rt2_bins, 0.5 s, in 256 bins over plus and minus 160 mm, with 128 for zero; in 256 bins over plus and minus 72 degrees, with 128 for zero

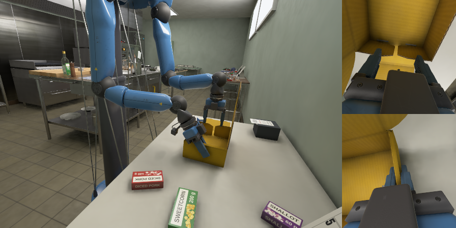R 488 -152 45, 60 1 -80, 1 -100 0, 13. L 466 104 86, 0 0 -100, -100 2 0, 78. Base. Camera 577 -750 400, -37 87 -32, 91 40 5

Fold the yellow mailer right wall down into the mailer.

0 128 128 116 129 128 128 223 128 128 128 128 128 128 42 128 128 128
